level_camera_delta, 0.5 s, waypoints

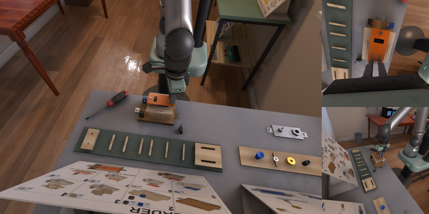R 56 492 403, 0 100 0, -12 0 99, 14. Camera 1359, 2 80 59, 100 -3 0

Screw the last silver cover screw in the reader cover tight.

R500500500500365500500
